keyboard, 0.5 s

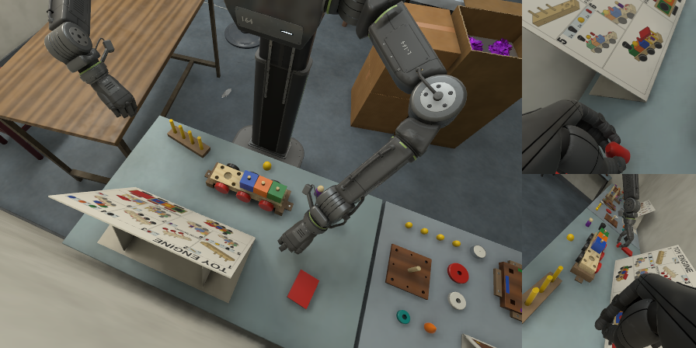R -324 593 486, 0 100 0, 80 0 -61, 0, tips 9 40 101, 18 39 104, 6 37 57, -8 34 51, -18 33 46. L 124 747 173, 0 100 0, 80 0 59, 11, tips 13 -27 104, 20 -52 105, 5 -50 105, -8 -34 50, -17 -33 45. Base. Camera 801, 5 89 46, 100 -6 0

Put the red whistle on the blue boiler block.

L> a56 r52 w84 e6 x11 thumb 0 -2 -2 index 0 1 -1 middle 0 2 -2 ring 0 -1 -2 little -1 -1 -1
